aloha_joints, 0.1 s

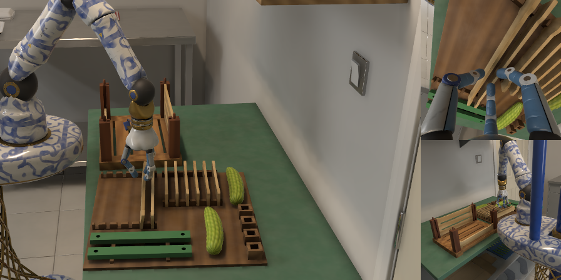R joints 14 29 -19 117 15 37 -38, 408 -199 100, -1 0 -100, 100 -8 -1, 25, tips 0 -21 146, 18 10 146, -18 10 146. Torso joints 572. Base. Camera 345 -1760 956, 15 89 -43, 99 -15 2
[0.243, 0.498, -0.328, 2.049, 0.258, 0.644, -0.667, 0.18, 0.000, -0.021, 0.146, 0.018, 0.010, 0.146, -0.018, 0.010, 0.146, 0.572, 0.000, 0.000, 0.000]

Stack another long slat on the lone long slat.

[0.248, 0.510, -0.323, 2.047, 0.263, 0.634, -0.672, 0.18, 0.000, -0.021, 0.146, 0.018, 0.010, 0.146, -0.018, 0.010, 0.146, 0.572, 0.000, 0.000, 0.000]
